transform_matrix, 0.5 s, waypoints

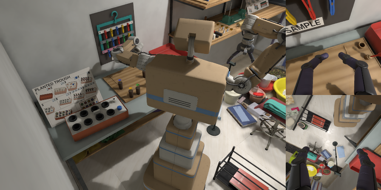R 292 -251 379, 0 0 -100, 0 100 0, 126, tips 0 -74 146, 0 74 147. L 468 612 136, 44 45 -77, 71 -70 0, 26, tips 0 22 146, 0 -21 146. Base. Camera -948 -227 1127, 66 36 -66, 44 -90 -5
right matrix: -1.000 0.001 -0.002 0.292 0.001 1.000 -0.001 -0.251 0.002 -0.001 -1.000 0.379; gripper: 0.126; thumb: 0.000 -0.074 0.146; index: 0.000 0.074 0.147
left matrix: 0.546 0.710 0.444 0.468 0.549 -0.704 0.450 0.612 0.633 -0.002 -0.774 0.136; gripper: 0.026; thumb: 0.000 0.022 0.146; index: 0.000 -0.021 0.146
base: 0.000 0.000 0.000

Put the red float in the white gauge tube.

right matrix: -1.000 0.001 -0.002 0.292 0.001 1.000 0.001 -0.253 0.002 0.001 -1.000 0.379
left matrix: 0.681 0.654 0.330 0.590 0.585 -0.757 0.291 0.498 0.440 -0.005 -0.898 0.148
